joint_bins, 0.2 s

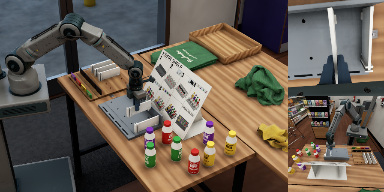R joints 34 48 13 88 -13 46 -33, 585 -246 91, 0 1 -100, 29 -96 0, 5. Torso joints 567. Base. Camera 175 -2008 1438, 20 79 -58, 97 -25 0

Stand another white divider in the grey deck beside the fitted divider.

127 137 126 127 126 120 129 0 128 128 128 128
